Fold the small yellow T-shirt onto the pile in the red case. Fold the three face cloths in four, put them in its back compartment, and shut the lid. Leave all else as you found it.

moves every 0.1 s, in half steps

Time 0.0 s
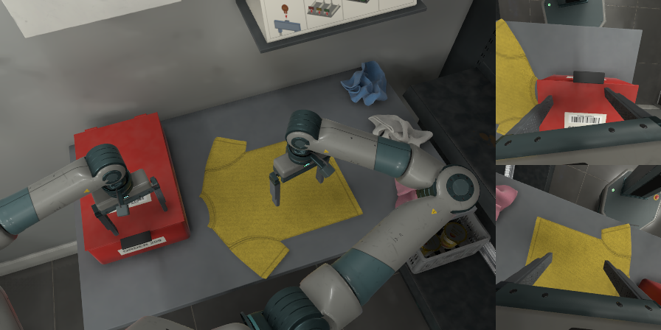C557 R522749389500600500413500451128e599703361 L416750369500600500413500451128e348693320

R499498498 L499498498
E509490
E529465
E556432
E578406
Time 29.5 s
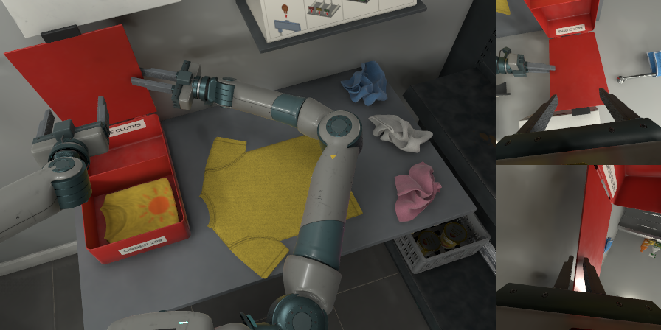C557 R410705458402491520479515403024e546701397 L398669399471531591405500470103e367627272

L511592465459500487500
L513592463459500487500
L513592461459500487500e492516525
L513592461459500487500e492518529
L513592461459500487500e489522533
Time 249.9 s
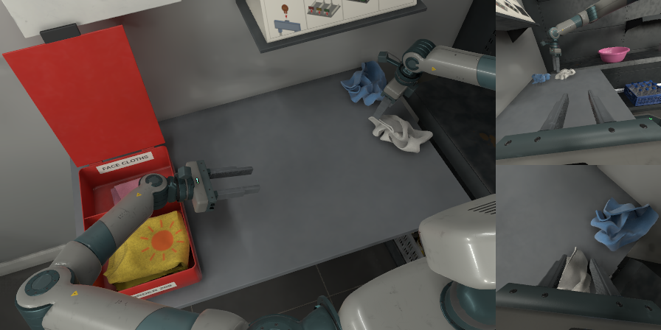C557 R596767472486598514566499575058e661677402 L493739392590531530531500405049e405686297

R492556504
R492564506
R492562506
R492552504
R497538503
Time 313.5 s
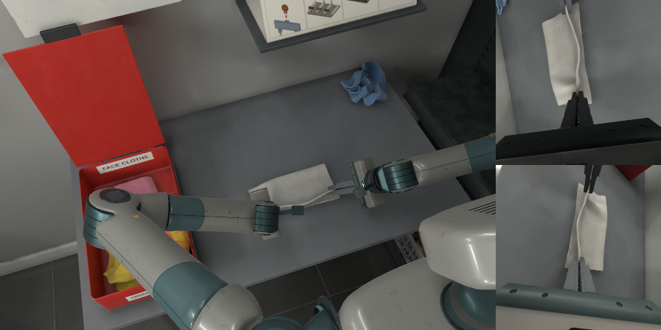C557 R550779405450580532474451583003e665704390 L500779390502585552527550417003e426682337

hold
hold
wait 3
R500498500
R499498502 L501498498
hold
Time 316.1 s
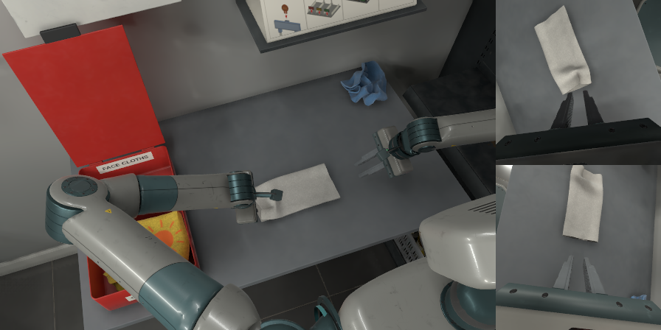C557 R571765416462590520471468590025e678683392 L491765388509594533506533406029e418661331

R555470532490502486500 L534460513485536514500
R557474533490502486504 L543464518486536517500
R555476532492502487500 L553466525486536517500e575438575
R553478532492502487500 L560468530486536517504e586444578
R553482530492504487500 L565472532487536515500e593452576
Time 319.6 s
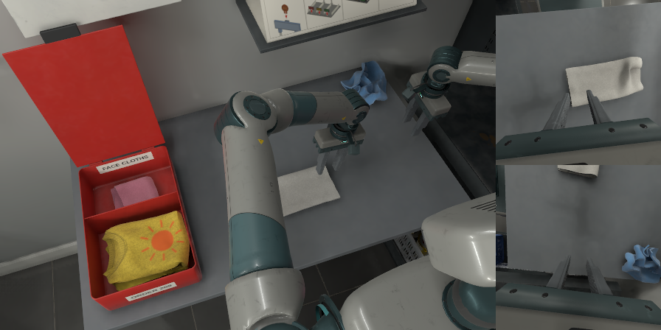C557 R609752443497600508469492595040e680665393 L546765416488599496406488469042e492659374

hold
R499498497
hold
L501506496
L503516497
L503530497
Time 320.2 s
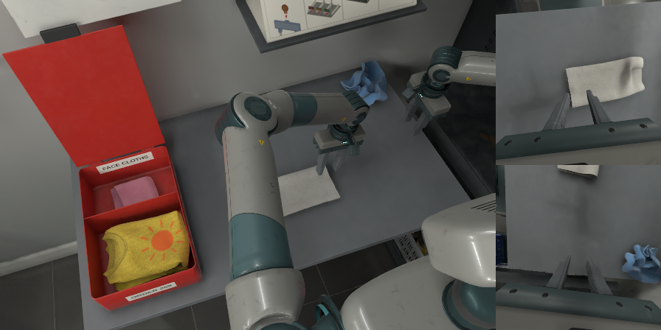C557 R609752443497600508469492595040e680665393 L546766416488599496406488469042e492659374

L505540497
L504546499
L506548500
L506548500
L507544498
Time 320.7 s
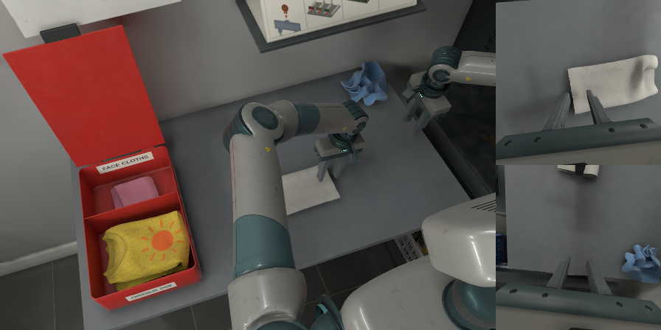C557 R609752443497600508469492595040e680665393 L547777416488599496406488469042e495667374

L505536497
L503526497
L501516498
hold
hold
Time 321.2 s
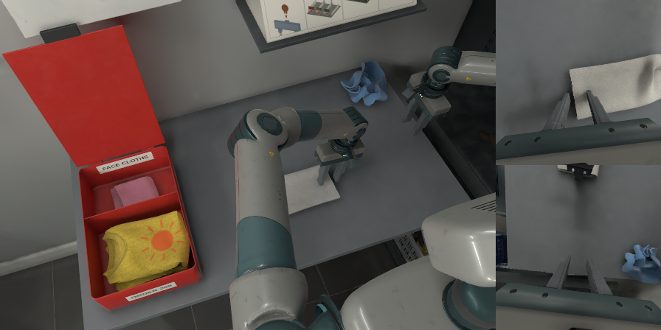C557 R609752443497600508469492595040e680665393 L548782416488599496406488469042e497672374

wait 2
L499500497
L499502497
L497504497
L497506497
L497506497
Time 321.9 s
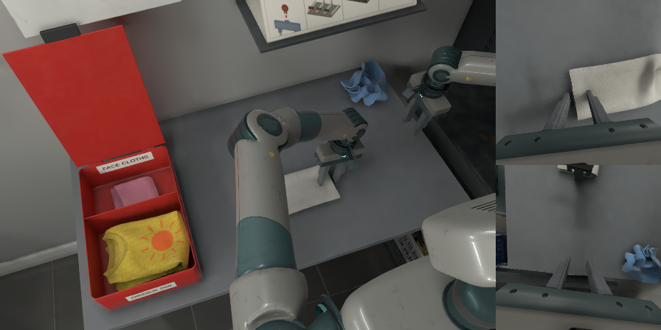C557 R609752443497600508469492595040e680665393 L548783416489599496406488469042e497672374

L497508497
hold
hold
L497506497499500502500
hold
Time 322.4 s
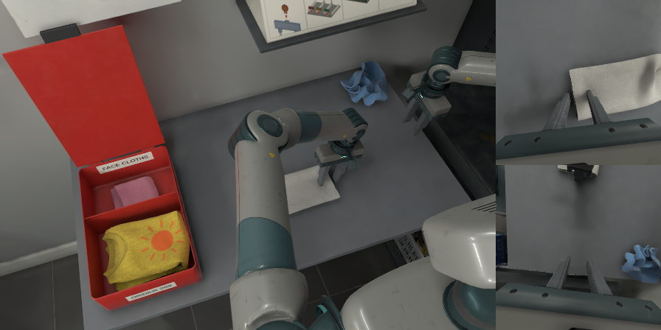C557 R609752443497600508469492595040e680665393 L548783416488599496406488469042e497673374

hold
hold
L497504497500500500493
L493504496
L489504494500500500488
L489504494
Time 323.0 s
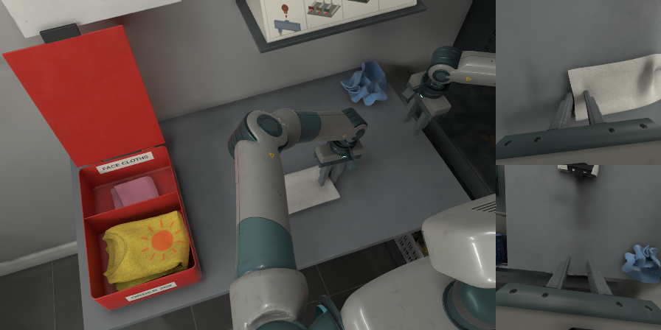C557 R608752443497600508469492595040e680665393 L547783416488599496406487469029e497673374

L491502495500500500490
L487502494500500500490
L492504493501502498493
L490504493
L493504496500500500500
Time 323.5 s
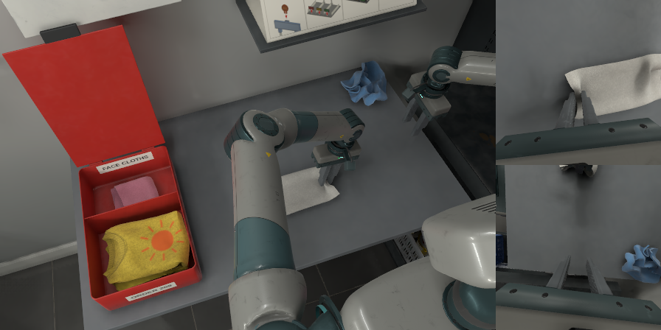C557 R609752443497600508469492595040e680665393 L546783415488599496406487469015e495672374

L493504496
hold
hold
hold
L495504496500500500493
L495504496500500500493
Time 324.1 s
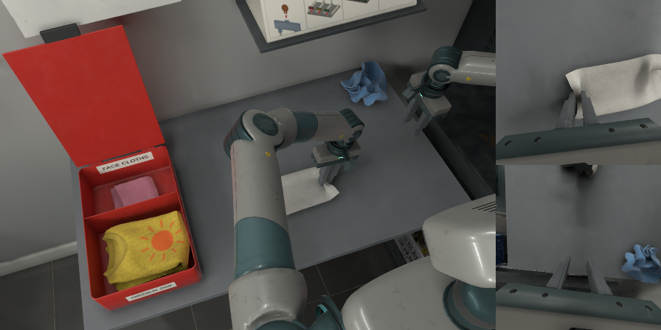C557 R609752443497600508469492595040e680665393 L545783415488599496406487469015e495672374

L497504497500500500494
L495504496500500500494
L497504497500500500494
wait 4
L495490496501500498500
L492480493502500494500
L488464492503500490500
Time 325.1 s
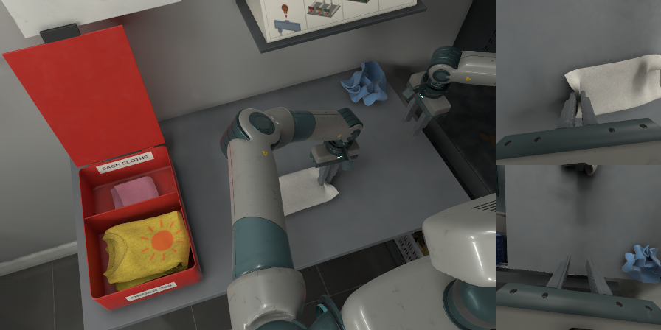C557 R609752443497600508469492595040e680665393 L545781415489599496406489469012e493671374

L482452492506500489500
L478444491504500489500
L472444489503498490500
L465448485501500492500
L461452483502500492500
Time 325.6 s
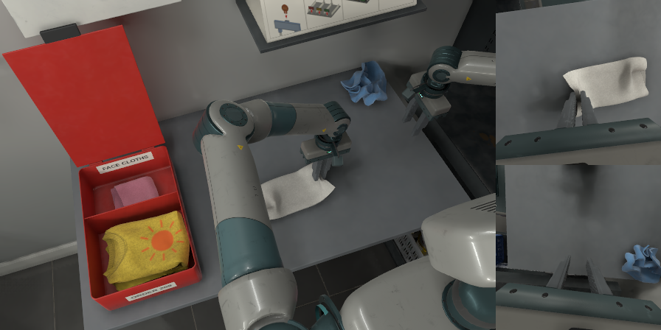C557 R609752443497600508469492595040e680665393 L539771413497600499405496469012e481662372

L457458482503500490500
L455460483504500489500
L451466482502500488500
L449468482502500486500
L448474479504500487500
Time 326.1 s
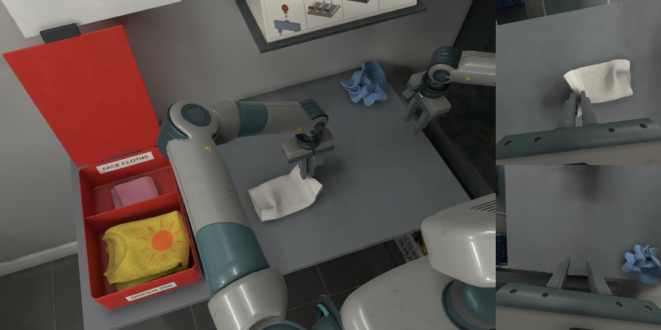C557 R609752443497600508469492595040e680665393 L529763410505600502405505469012e465656367

L446478478504500487500e420486462
L446484478505500485500e424492461
L445490480506500483500
L445498480507500479500
L445506480507500477500
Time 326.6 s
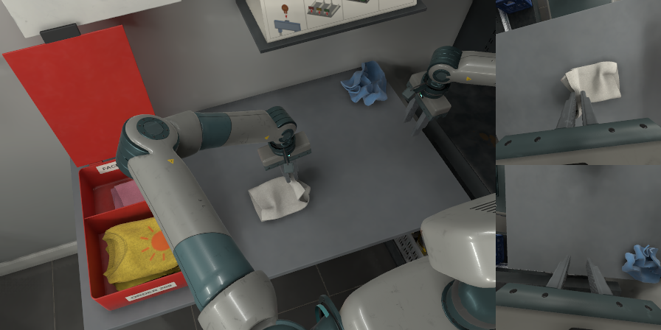C557 R609752443497600508469492595040e680665393 L519761406516599506406517469012e447654358

L445512480508500475500
L448516479508500475500
L452518480509500473500
L455520483509500473500
L457526484509500473500
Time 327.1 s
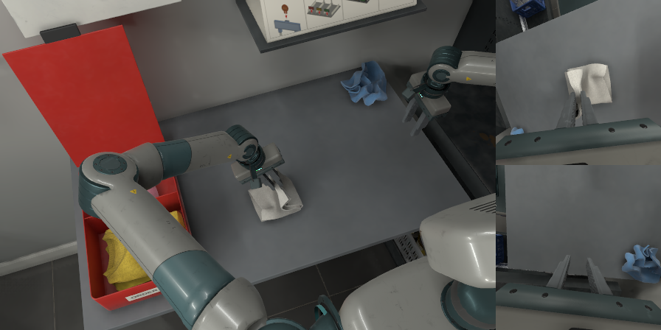C557 R609752443497600508469492595040e680665393 L508764403534594511411535471013e429663344

L459532485509500473500
L461536485509500471500
L463540486509500471500
L466542487509500473500
L468542488507498477500
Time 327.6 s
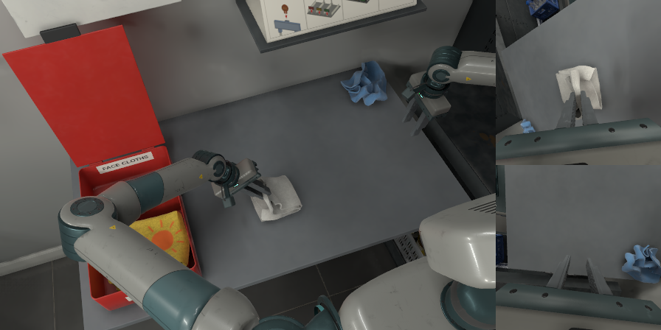C557 R608752443497600508469492595040e680665393 L499773400553583517421556474013e418677329

R501498498 L474536489507498483500
L482528492506498489500
L489516494
hold
hold
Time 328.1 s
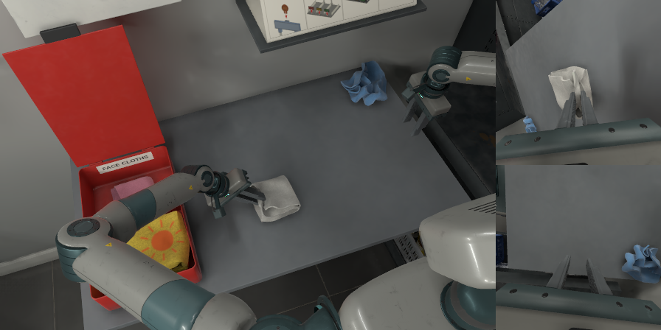C557 R609752443497600508469492595040e680665393 L496778399558579520425561475013e416685322

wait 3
L503498499
hold
L503498499
hold
hold
L501496498501502498509
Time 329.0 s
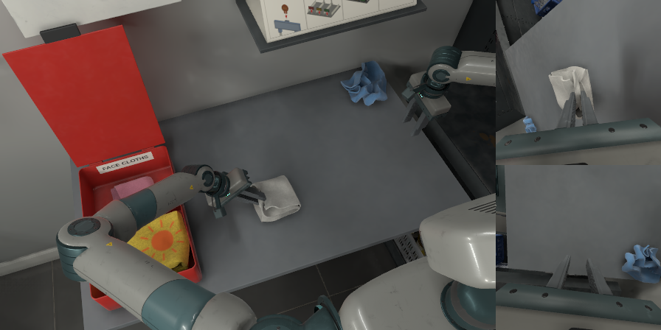C557 R609752443497600508469492595040e680665393 L496778399558579520425561475013e416685322

L499494497501502498511
L497492497
hold
hold
L499496497
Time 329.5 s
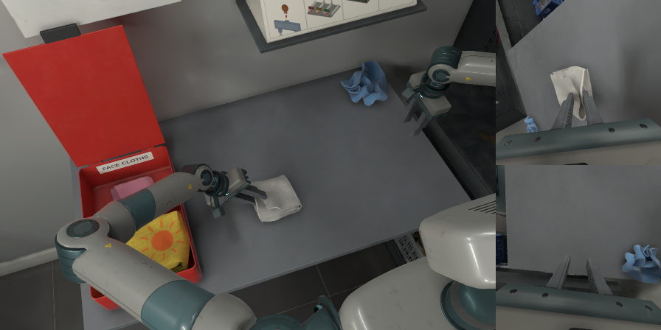C557 R608752443497600508469492595040e680665393 L496777399559578519425562476024e416685321

hold
hold
hold
L492498493
L482496492500500500503e496494494
L468492488
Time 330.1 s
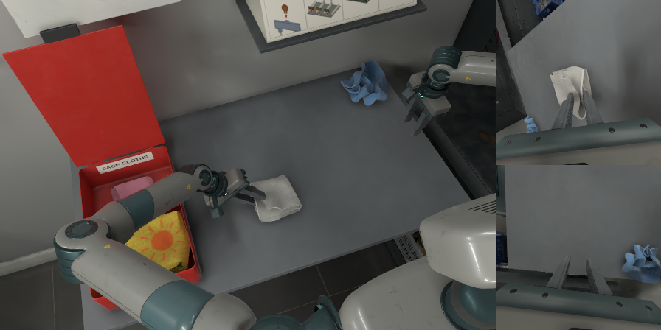C557 R609752443497600508469492595040e680665393 L495777398559579519425562476024e415684321

L459486485
L453482483
L455476483499500502506
L466470487498500506500
L482462492496500511505
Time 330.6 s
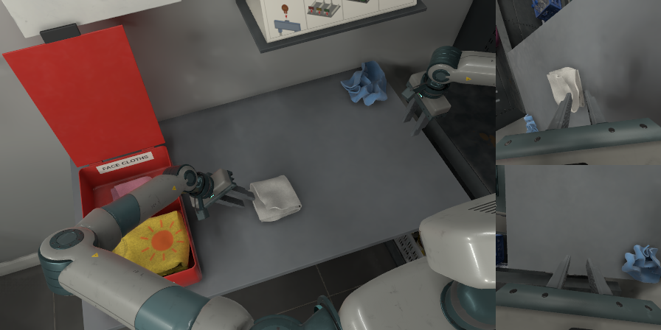C557 R608752443497600508469492595040e680665393 L486773395558579519425561475033e411681315

L499454497494500517500
L506448500493500523506
L511448504492502525500
L513456504491502527506e524434556
L517472506491500527500
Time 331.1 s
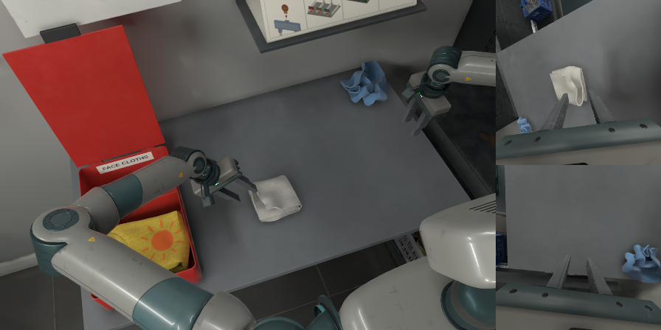C557 R609752443497600508469492595040e680665393 L486763396545588515416548473050e412669321

L521486507491500527506
L527498507491500527500
L531502508491500527500
L531504508493500523500
L525504506494500517500
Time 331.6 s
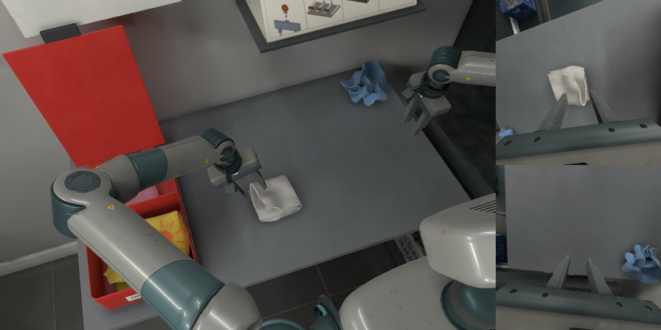C557 R609752443497600508469492595040e680665393 L492763397527596509409529471056e421661335

hold
L504500499499500504503
hold
hold
L501498498
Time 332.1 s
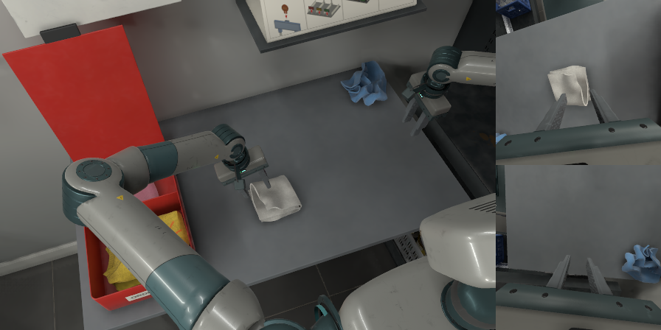C557 R608752443497600508469492595040e680665393 L494763398523597508408525470059e424660338

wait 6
L499500496
hold
hold
hold
L504504499499500502504
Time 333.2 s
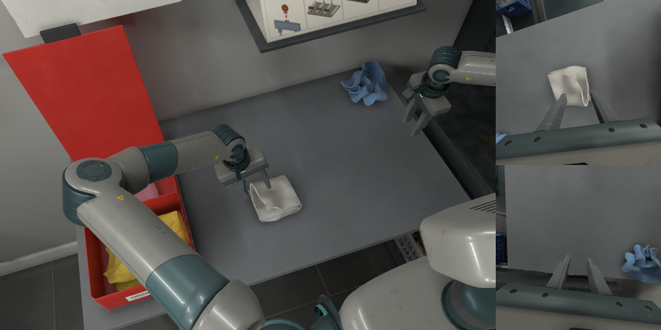C557 R609752443497600508469492595040e680665393 L494763398524597508408525470059e424660338

L510512501499502504512
L518524502498502506500
L520532502499502508505
L518536504499502508500
L512538502500502506500
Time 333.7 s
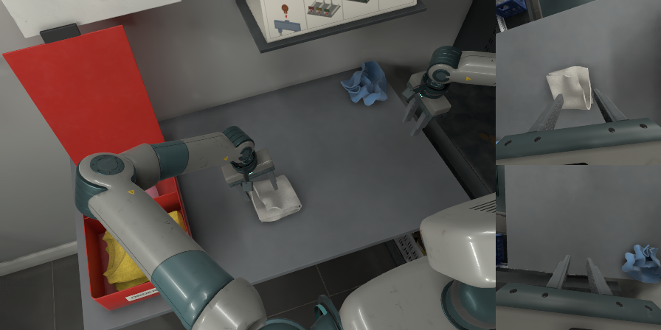C557 R609752443497600508469492595040e680665393 L497768399519598506406520471076e429662343

L506540500499502504500e524520523
L505542497
L503542499499500502500
L503542499
L501536498
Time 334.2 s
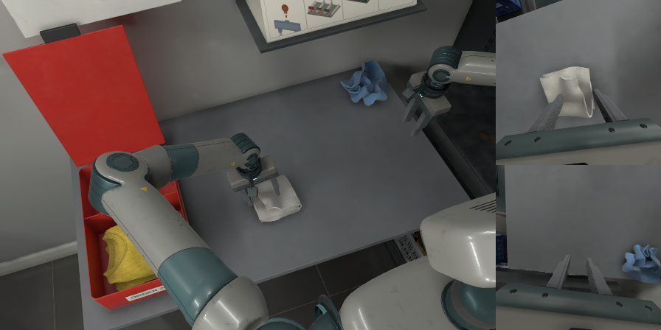C557 R609752443497600508469492595040e680664393 L498778399517598505406518472076e433667347

L501528498
L498516499
hold
hold
hold
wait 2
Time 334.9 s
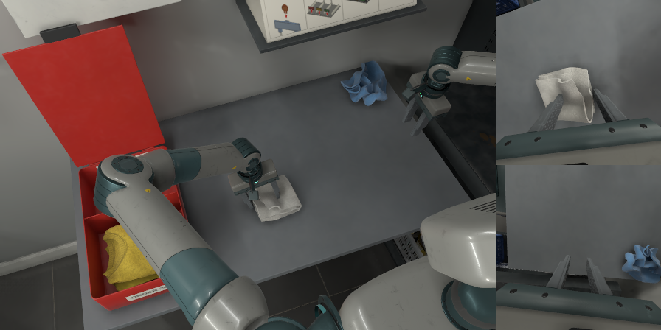C557 R609752443497600508469492595040e680664393 L498781399517598505406518471076e434670347

hold
hold
L499500497
L501502498
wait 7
L499502497
hold
hold
hold
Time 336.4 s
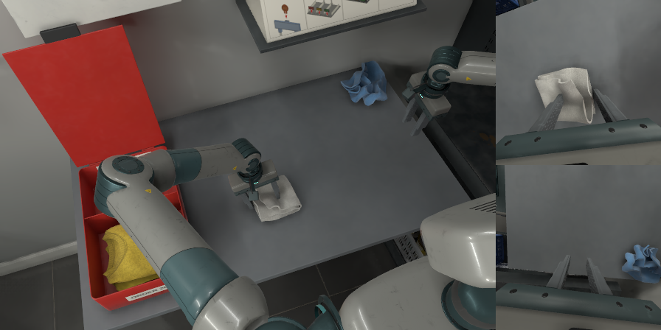C557 R609752443497600508469492595040e680664393 L499782399517598505406518471076e434670347

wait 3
L499500497500500500493
L497502497503500499500
L495504496503500497492
L491502495
L490502493502500494493
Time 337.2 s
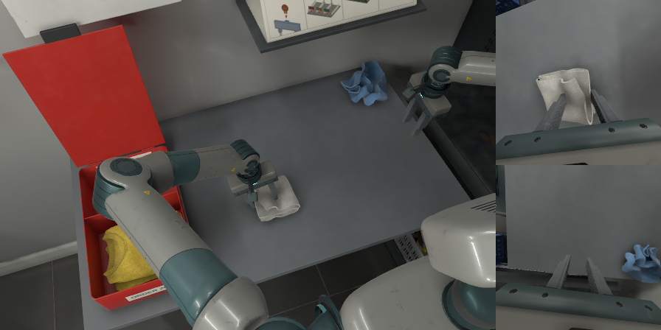C557 R609752443497600508469492595040e680664393 L498782399519598507406520472061e432670346

L488504492502500494500
L489504494502500494494
L491506495502500494500
L497506497502500494494
L501506498502500494500
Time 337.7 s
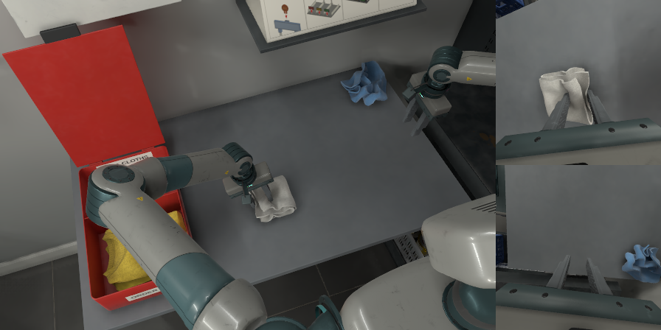C557 R609752443497600508469492595040e680664393 L497782399524597508407525472044e429672343

L507504498502500494493
L509504499502500494500
L511502499502500494493
L511502499502500494500
L508500501501500496494
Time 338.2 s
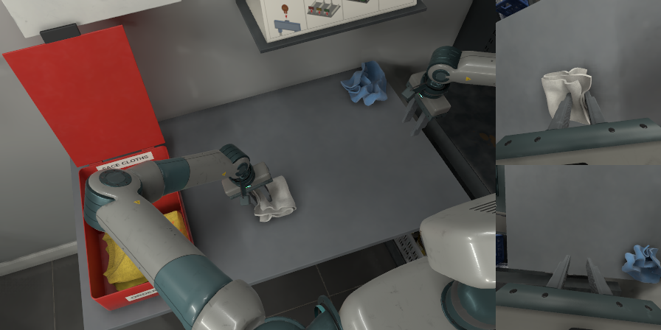C557 R608752443497600508469492595040e680665393 L498782399527596509408528472031e428673341

L510500501
L508500501
hold
hold
hold
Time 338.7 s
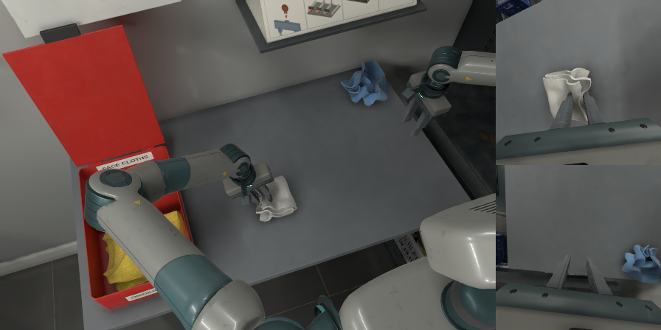C557 R608752443497600508469492595040e680665393 L499782399528596509409529472026e429673342

L504502499501500498474
hold
hold
hold
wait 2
L501488498
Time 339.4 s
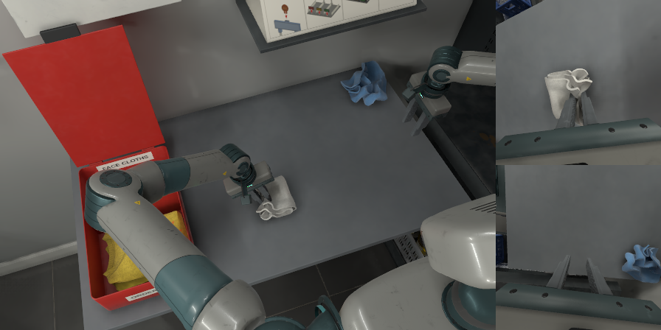C557 R609752443497600508469492595040e680665393 L500782400529595510409530473014e429673342

L505474497499498502500
L509454499499498504500
L514438502
L515428505499500504500
L517426507499498504500
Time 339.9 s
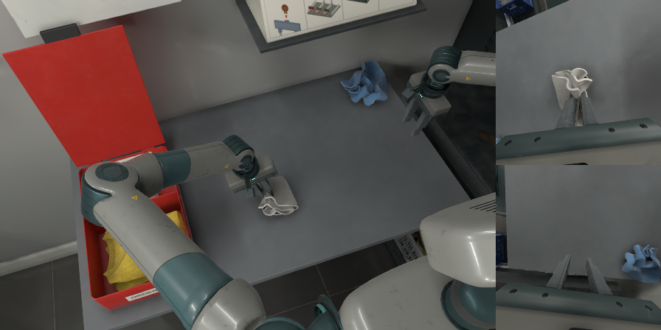C557 R609752443497600508469492595040e680664393 L501774400527596509409529472013e428667342

L517428507496498505500
L517426507496498505500e517450520
L513426506498498506500e519446519
L509426505498498506500e515446513
L505426504e507454504
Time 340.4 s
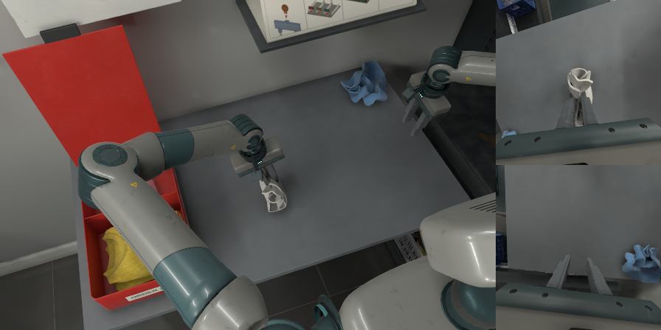C557 R609752443497600508469492595040e680665393 L504759402523597508408525470013e431656345

L501424503
L497426503
L492426504
L492426506501500498500
L491426508
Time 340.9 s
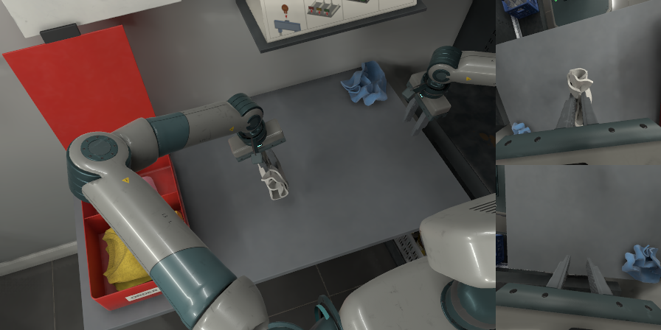C557 R609752443497600508469492595040e680665393 L504741404523597508408524470013e430647343

L489426507
L486426510
L482424511e499464491
L482428511e499466491
L483438507501500498500e499472491
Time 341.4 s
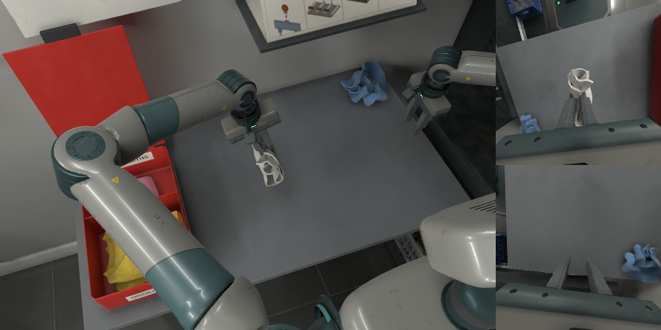C557 R609752443497600508469492595040e680664393 L501726406523597508408525470013e429640340

L488454505
L491472501
hold
hold
hold
hold
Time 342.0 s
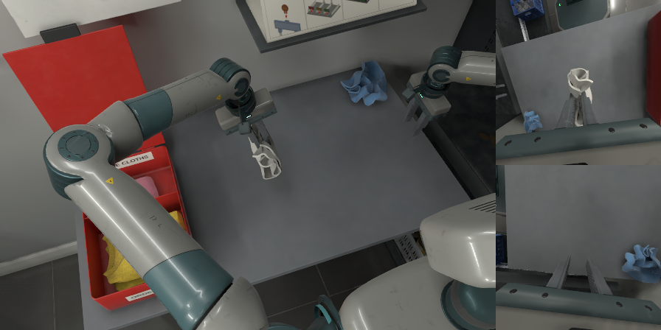C557 R609752443497600508469492595040e680665393 L500720407524597508408526470013e428637339

B500501500
B500508500
B501520499
L495498496500498500500 B503535499
B504548499
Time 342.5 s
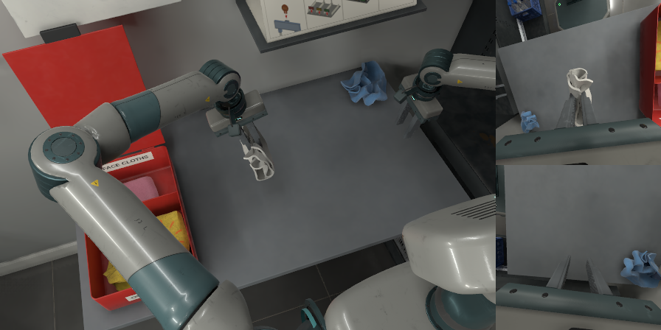C557 R603752441497600508469492595040e673665391 L494720406523597508408525470013e421637337

B504558500
B504562499
B504562499
B503557499
B503549499
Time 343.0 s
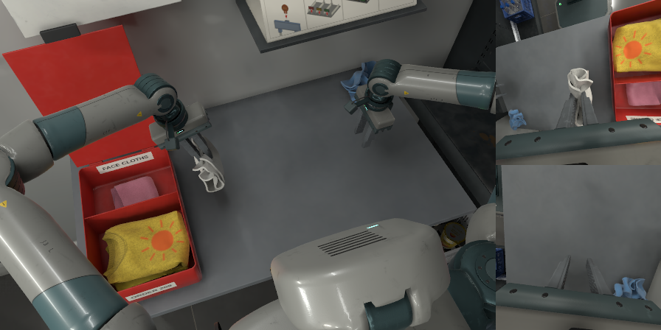C557 R572752433498600508469492595040e644665383 L463720398524597508408526470013e391637330

B502537499
B502524500
hold
hold
hold
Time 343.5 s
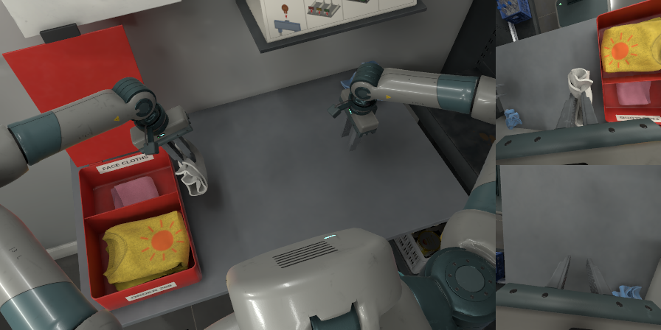C557 R562752431498600508469492595040e633665380 L453720396524597508408525470013e381637328

hold
hold
hold
hold
hold
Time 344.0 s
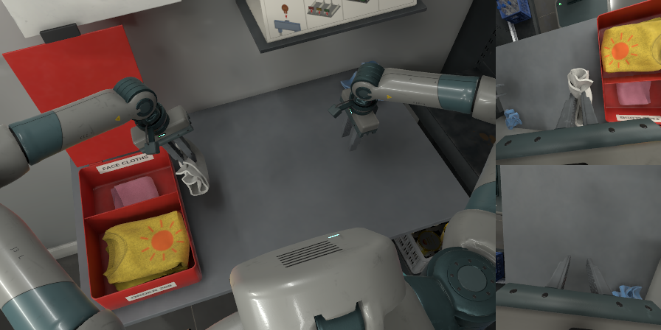C557 R561752431497600508469492595040e633665380 L452720396524597508408525470013e381637328

hold
hold
hold
hold
hold
L485498501
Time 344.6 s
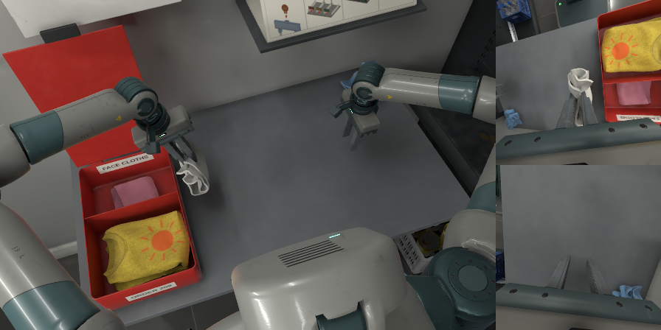C557 R562752431497600508469492595040e633665380 L453720396524597508408525470013e381637328

L470498507
L450500513501500498500
L436502517
L429504519501500496500
L429506519
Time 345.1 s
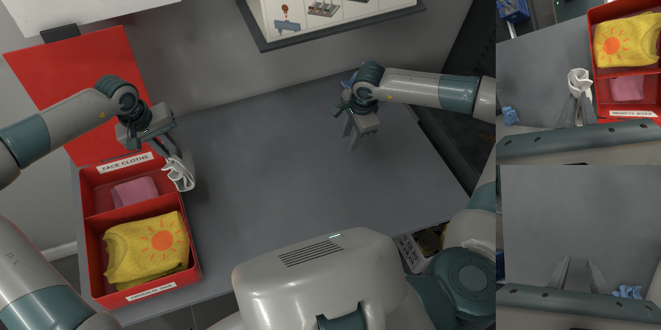C557 R562752431497600508469492595040e633665380 L441720400526596508408527470013e377640325

L429506518
L432506516501498498500
L433508514e487516488
L433510514501500496500e487518488
L433514512e489516488
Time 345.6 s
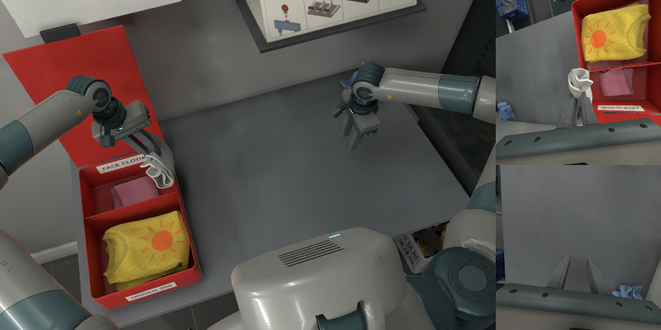C557 R562752431497600508469492595040e633665380 L428722403527596509409529470013e373644321

L431518512501500496500
L429526511
L432534510503498497500
L439542508
L451548503503500497500
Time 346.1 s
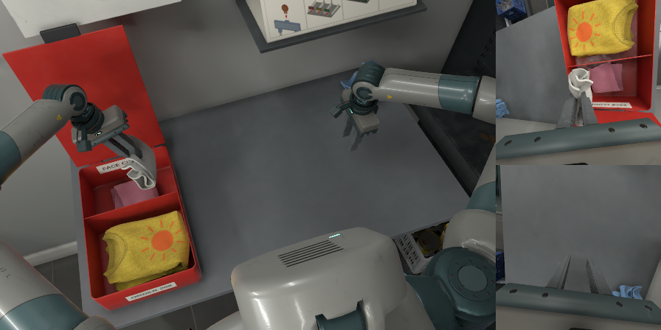C557 R562752431497600508469492595040e633665380 L413730406530595510410531470013e370650318

L468552500501500496500
L482558496501500496500
L492564498501498496500
L495568496504500495500
L497560497
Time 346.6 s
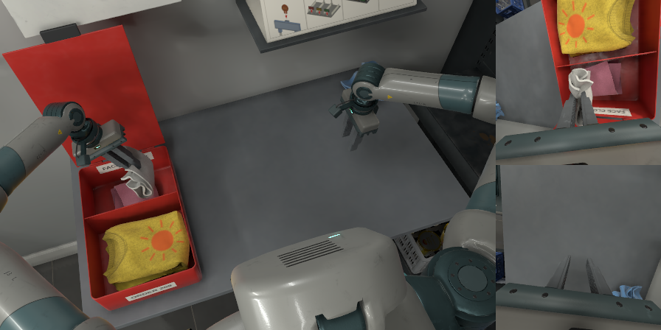C557 R562752431497600508469492595040e633665380 L409742406532594510411534471013e369658318

L499546497e503528503
L501526498501498498500e506516508
Le506506508
hold
hold
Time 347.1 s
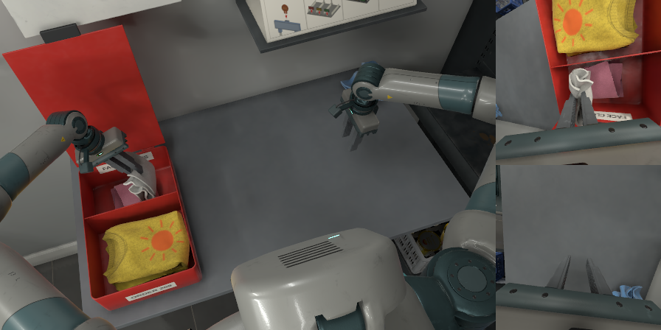C557 R562752431497600508469492595040e633665380 L409748406534594511411535471013e369661318

hold
hold
hold
L501498498501500498500
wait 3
L501506496
